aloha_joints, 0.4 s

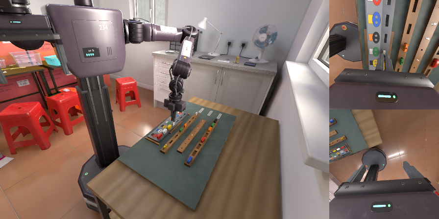R joints -10 138 37 123 -74 49 151, 373 -239 421, 0 0 -100, 0 -100 0, 110. L joints 87 64 -117 117 -64 -14 66, 361 268 67, 0 0 -100, 97 26 0, 3. Torso joints 732. Base. Camera 841 -242 536, -64 58 -50, 66 75 3
[1.521, 1.110, -2.040, 2.050, -1.111, -0.253, 1.149, 0.03, -0.166, 2.407, 0.643, 2.154, -1.288, 0.858, 2.640, 1.00, 0.732, 0.000, 0.000, 0.000]

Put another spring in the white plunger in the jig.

[1.501, 1.101, -2.045, 2.034, -1.090, -0.263, 1.139, 0.04, -0.166, 2.407, 0.643, 2.153, -1.288, 0.858, 2.640, 1.00, 0.732, 0.000, 0.000, 0.000]
